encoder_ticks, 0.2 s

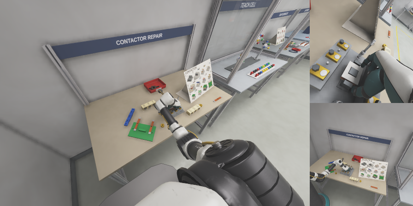R joints 19 18 74 -19 -83 85, 480 -476 46, 11 1 -99, 5 -100 0, 39, tips 15 10 125, 15 83 126, 6 44 68, -10 41 60, -21 40 55. Torso joints 455. Base. Head -32 46. Camera 60 -47 709, 59 -36 -72, -52 -85 0
2268,2257,2890,1836,1099,3014,39,15,10,125,15,83,126,6,44,68,-10,41,60,-21,40,55,455,0,0,2048,1690,2570

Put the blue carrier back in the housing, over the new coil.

2268,2257,2890,1836,1099,3014,38,15,10,125,15,83,126,6,44,73,-10,40,64,-22,40,58,455,0,0,2048,1690,2570
